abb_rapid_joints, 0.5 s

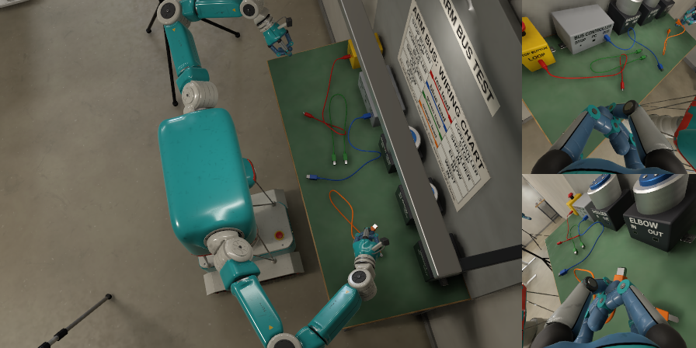R joints 59 95 -60 113 -28 34 -82, 477 -272 104, 38 80 -46, 5 -51 -86, 6, tips 0 9 111, -17 0 74, 0 29 127, 13 0 96. L joints 134 122 -116 122 -49 59 -60, 387 363 186, 43 -60 -68, 2 -74 67, 22, tips 0 -6 112, -17 0 76, 0 -41 123, 12 0 97. Torso joints 330. Base. Camera 248 -586 1577, -4 37 -93, 97 -21 -12
T_ROB_R: MoveAbsJ [59.2,94.9,-59.7,113.2,-28.0,33.9,-81.7], vmax, fine, tool0;
T_ROB_R: g_MoveTo 6.5;
T_ROB_R: Set_thumb [0.0,9.2,110.9];
T_ROB_R: Set_index [-17.4,0.0,74.0];
T_ROB_R: Set_middle [0.0,29.0,127.1];
T_ROB_R: Set_ring [12.6,0.0,96.3];
T_ROB_L: MoveAbsJ [134.1,122.2,-115.9,122.0,-49.0,59.0,-60.5], vmax, fine, tool0;
T_ROB_L: g_MoveTo 21.6;
T_ROB_L: Set_thumb [0.0,-6.4,112.2];
T_ROB_L: Set_index [-17.0,0.0,75.6];
T_ROB_L: Set_middle [0.0,-41.4,122.9];
T_ROB_L: Set_ring [12.4,0.0,97.0];
Set_torso [330.1];
Set_base [0.0,0.0,0.0];

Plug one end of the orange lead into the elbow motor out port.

T_ROB_R: MoveAbsJ [61.4,80.7,-69.0,106.2,-25.1,13.6,-72.9], vmax, fine, tool0;
T_ROB_R: g_MoveTo 0.5;
T_ROB_R: Set_thumb [0.0,22.2,95.9];
T_ROB_R: Set_index [-17.2,0.0,79.5];
T_ROB_R: Set_middle [0.0,19.4,124.6];
T_ROB_R: Set_ring [14.4,0.0,97.3];
T_ROB_L: MoveAbsJ [134.1,122.3,-115.8,122.0,-49.0,59.1,-60.4], vmax, fine, tool0;
T_ROB_L: g_MoveTo 6.5;
T_ROB_L: Set_thumb [0.0,-18.2,98.4];
T_ROB_L: Set_index [-17.1,0.0,79.7];
T_ROB_L: Set_middle [0.0,-42.2,122.6];
T_ROB_L: Set_ring [14.2,0.0,97.3];
